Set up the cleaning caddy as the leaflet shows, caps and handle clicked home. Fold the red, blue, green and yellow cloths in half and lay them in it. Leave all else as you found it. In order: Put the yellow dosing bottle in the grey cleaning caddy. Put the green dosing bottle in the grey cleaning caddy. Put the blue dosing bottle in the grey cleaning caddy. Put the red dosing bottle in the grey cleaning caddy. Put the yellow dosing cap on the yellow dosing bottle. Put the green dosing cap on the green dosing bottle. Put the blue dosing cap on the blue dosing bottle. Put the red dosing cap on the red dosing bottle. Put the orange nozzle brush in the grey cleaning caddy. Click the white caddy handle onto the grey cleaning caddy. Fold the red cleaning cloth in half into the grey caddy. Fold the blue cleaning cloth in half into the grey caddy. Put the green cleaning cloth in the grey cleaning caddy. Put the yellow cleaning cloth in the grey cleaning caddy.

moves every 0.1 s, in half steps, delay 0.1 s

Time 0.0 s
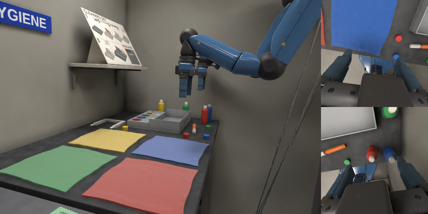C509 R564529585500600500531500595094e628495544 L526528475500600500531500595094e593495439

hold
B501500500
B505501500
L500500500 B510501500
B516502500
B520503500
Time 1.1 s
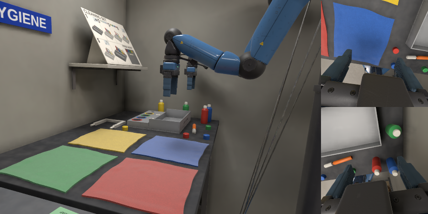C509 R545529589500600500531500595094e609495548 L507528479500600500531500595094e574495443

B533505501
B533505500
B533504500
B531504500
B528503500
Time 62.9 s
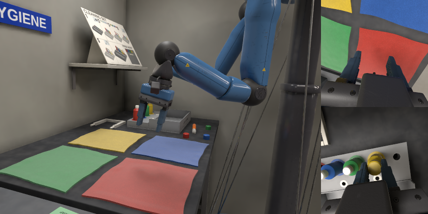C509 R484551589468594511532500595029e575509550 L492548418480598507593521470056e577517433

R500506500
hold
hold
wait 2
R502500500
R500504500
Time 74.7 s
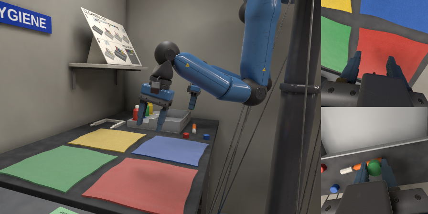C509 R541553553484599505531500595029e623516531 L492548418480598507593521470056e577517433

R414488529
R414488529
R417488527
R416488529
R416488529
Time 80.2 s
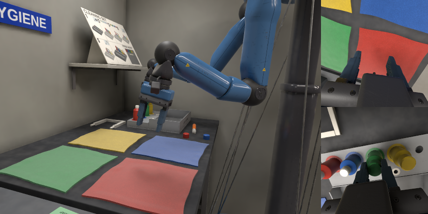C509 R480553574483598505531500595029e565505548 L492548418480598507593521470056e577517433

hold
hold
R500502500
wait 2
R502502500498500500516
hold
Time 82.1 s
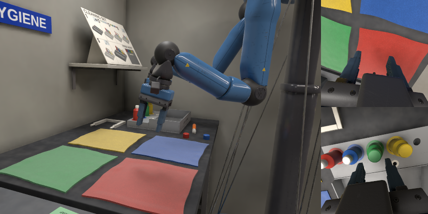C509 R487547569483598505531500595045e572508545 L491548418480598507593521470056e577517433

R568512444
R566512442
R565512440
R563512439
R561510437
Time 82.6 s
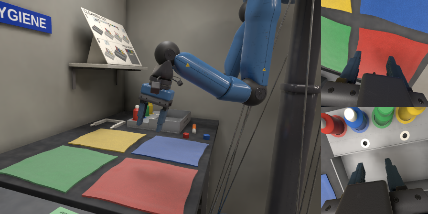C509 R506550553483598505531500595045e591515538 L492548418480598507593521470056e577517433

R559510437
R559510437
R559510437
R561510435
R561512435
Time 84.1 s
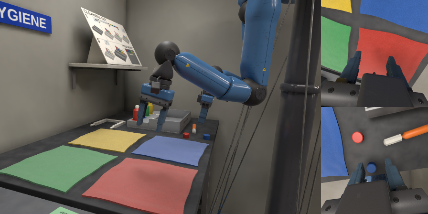C509 R554563503483598506531500595045e626514549 L492548418480598507593521470056e577517433

R527528472
R515518482
R508508491
hold
hold
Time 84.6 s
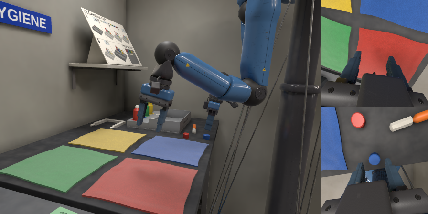C509 R559568499483598505531500595045e626514551 L492548418480598507593521470056e577517433

hold
R498506500
R498514502500502500497
R496524501
R496534501
R496540501
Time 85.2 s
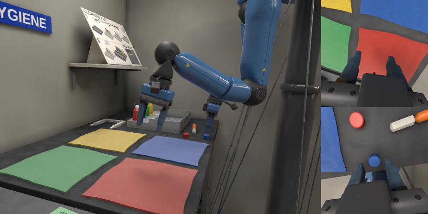C509 R558573499484598505531500595042e625514551 L492548418480598507593521470056e577517433

R498538502
R500528502
R500516500
R500506500
hold
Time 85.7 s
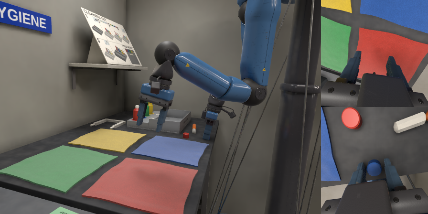C509 R557580499483598505531500595042e625514550 L492548418480598507593521470056e577517433

hold
R500500500500500498460
R500500500500500498460
R500500500500500500460
hold
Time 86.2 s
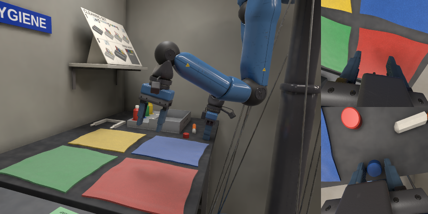C509 R557580499484599505531500595033e625514550 L492548418480598507593521470056e577517433

R500500500500500500467
hold
hold
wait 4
R500490500
R498476502
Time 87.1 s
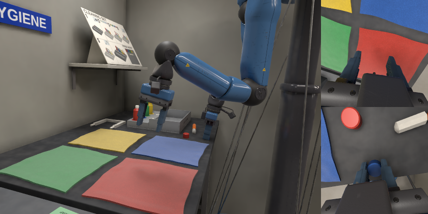C509 R557580499484599505531500595028e625514550 L492548418480598507593521470056e577517433

R495458503
R491442507
R479434515
R468434525
R454442535
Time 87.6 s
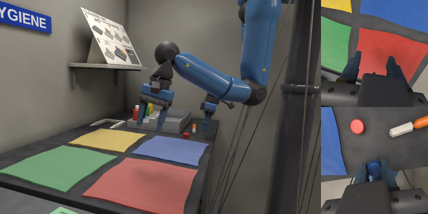C509 R554565502484599505531500595028e625514547 L492548418480598507593521470056e577517433

R443452541
R436462546
R433470550
R433478552
R432486554
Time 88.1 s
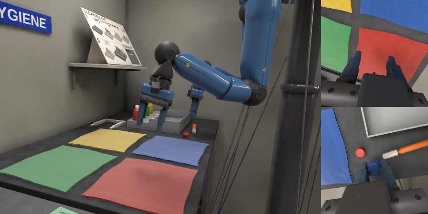C509 R537554514484599505531500595028e618516538 L492548418480598507593521470056e577517433

R432490556
R431490554
R431490554
R430490556
R430490556
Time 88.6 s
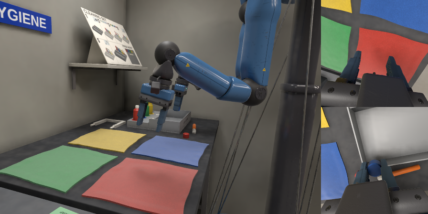C509 R519551529484599505531500595028e602516534 L492548418480598507593521470056e577517433

R431490554
R431490552
R431490552
R431490552
R429492551
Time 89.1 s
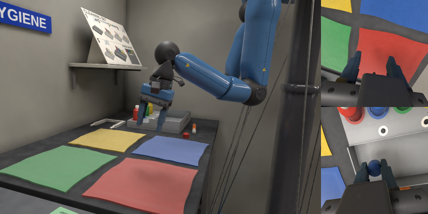C509 R499549543484599505531500595028e583513537 L492548418480598507593521470056e577517433

R427492549
R430492545
R435494540
R444498533
R462502522
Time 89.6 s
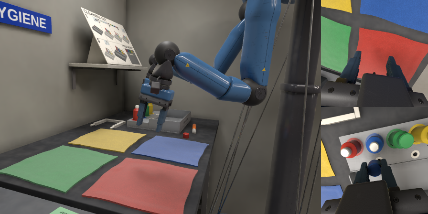C509 R480547556485599505531500595028e565505541 L491548418480598507593521470056e577517433

R476502512
R489500504
hold
hold
hold
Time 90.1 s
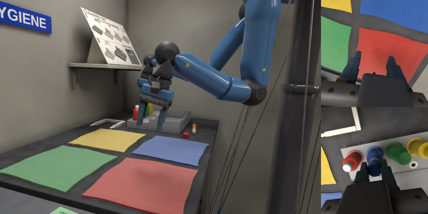C509 R475548558484599505531500595028e562504542 L492548418480598507593521470056e577517433

R498500500
R496502499
R496506499
R498510500
R500514500
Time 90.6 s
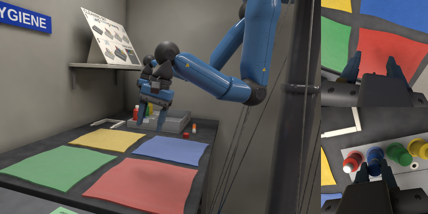C509 R475550558484599505531500595028e562503542 L491548418480598507593521470056e577517433

R500516500
R500514500
R500512500
R500510500
R500508500
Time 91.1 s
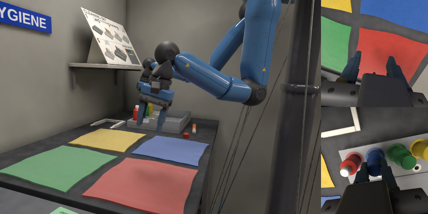C509 R474553558484599505531500595028e562504542 L492548418480598507593521470056e577517433

R502508500
R502510500
R502514500
R502516500
R500516500
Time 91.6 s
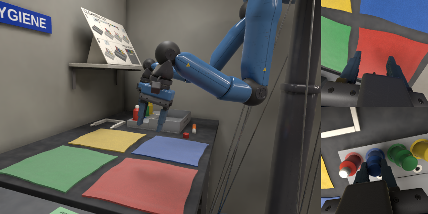C509 R475554558483598506531500595028e562504542 L492548418480598507593521470056e577517433

hold
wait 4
R502514500
R502510500
R500506500
R500502500
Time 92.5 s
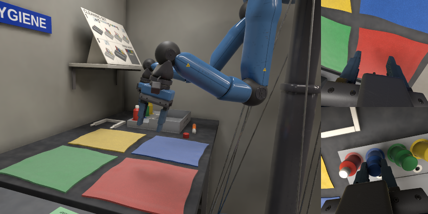C509 R474554558484599506531500595028e562504542 L492548418480598507593521470056e577517433

R500498500
R502494498
R502492498
R500492500
R500494500
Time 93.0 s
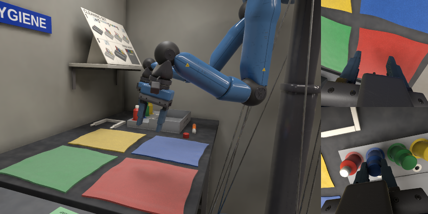C509 R475552558484599505531500595028e562504542 L492548418480598507593521470056e577517433

hold
hold
hold
R500502500
R500504500
R500504500
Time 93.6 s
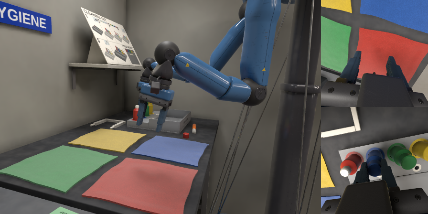C509 R475553558484599505531500595028e562504542 L492548418480598507593521470056e577517433

R500504500
R500506500
hold
R502502500
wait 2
R500502500500500500517
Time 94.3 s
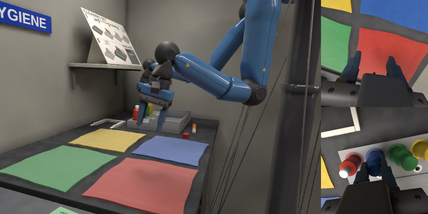C509 R474554558484599505531500595028e563504542 L492548418480598507593521470056e577517433

hold
hold
hold
hold
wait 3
R504490499
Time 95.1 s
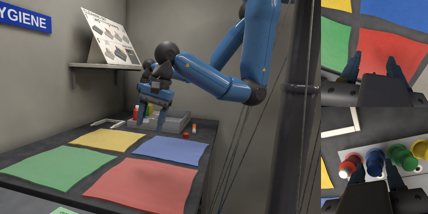C509 R475554558484599505531500595045e563504542 L492548418480598507593521470056e577517433

R511480496
R524468488
R538464478
R553480460
R564502446
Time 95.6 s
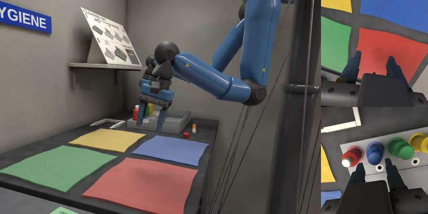C509 R481547554484598505531500595045e570508540 L491548418480598507593521470056e577517433

R569514436
R567514436
R565514436
R564514433
R564514433
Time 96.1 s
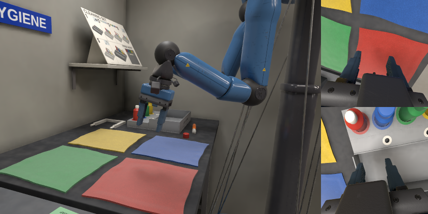C509 R500550537484598506531500595045e588514534 L492548418480598507593521470056e577517433

R564514433
R564514433
R564514433
R564514431
R562516433
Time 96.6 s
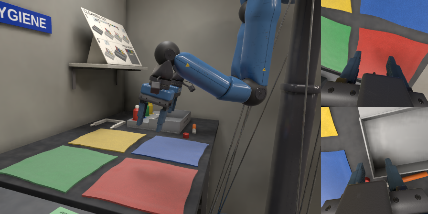C509 R517554518484598506531500595045e603517533 L492548418480598507593521470056e577517433

R561522435
R556530440
R546544455
R533552469
R521542481
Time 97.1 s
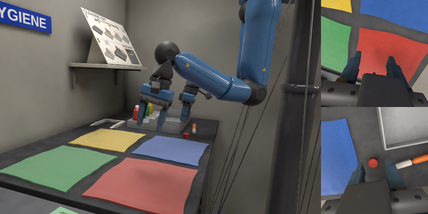C509 R532563503484598506531499595045e612517537 L492548418480598507593521470056e577517433

R512524490
R505510495
hold
R500500500
hold
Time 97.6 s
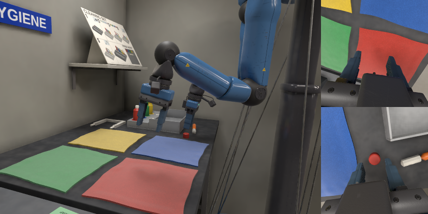C509 R534568501484599505531500595045e613517537 L492548418480598507593521470056e577517433

hold
R500506500
R498514502500498500497
R498524502
R496534501500500502500
R496540501
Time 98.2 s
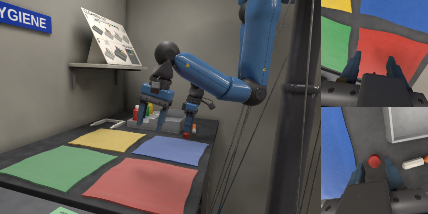C509 R534573501483598505531500595042e613517537 L492548418480598507593521470056e577517433

R498538502
R500528502
R500516502
R500506500
hold
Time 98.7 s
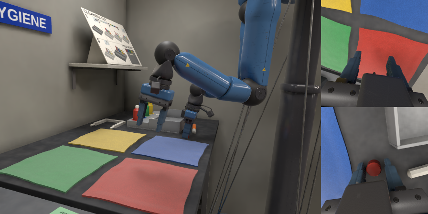C509 R533580502483598505531500595042e613517537 L492548418480598507593521470056e577517433

R500500500
R500500500
R500500500500500500460
R500500500500500500460
R500500500500500500460
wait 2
R500500500500500500471
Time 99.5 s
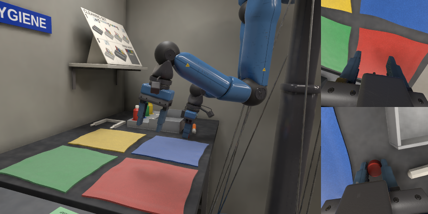C509 R533580502483598505531500595029e613517537 L492548418480598507593521470056e577517433

hold
hold
R500488500
R500474500
R500456500
R496438501
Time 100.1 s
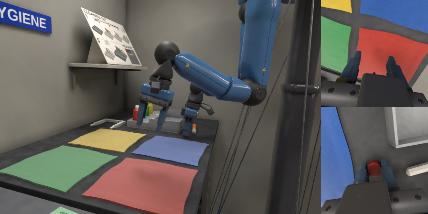C509 R533574502483598505531500595029e613517537 L492548418480598507593521470056e577517433

R487424508
R475420514
R453436527
R433454538
R424466544
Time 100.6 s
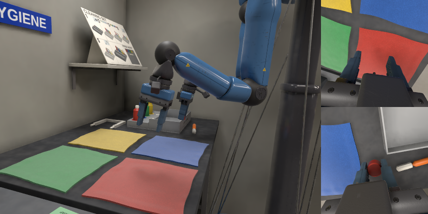C509 R523556507483598505531501595029e605517533 L492548418480598507593521470056e577517433

R423472548
R425480553
R424484555
R426486555
R426486555
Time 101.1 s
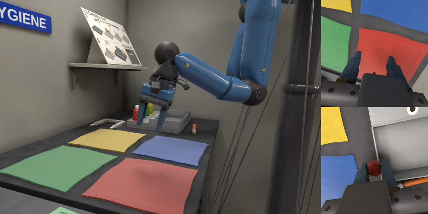C509 R500551523484599505531501595029e588514531 L492548418480598507593521470056e577517433

R424486557
R424488555
R425488553
R425488551
R430492543
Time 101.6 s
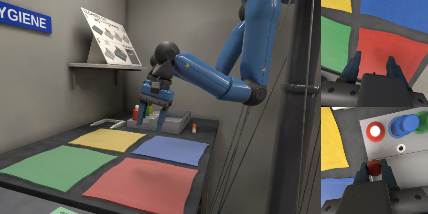C509 R479548538484599505531500595029e569507534 L491548418480598507593521470056e577517433

R440496535
R458500524
R475500514
R489500504
hold
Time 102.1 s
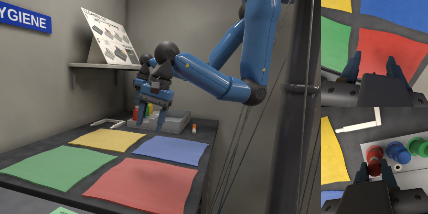C509 R470548542483598505531500595029e559502537 L491548418480598507593521470056e577517433

hold
hold
R498502500
R498504502
R496506501
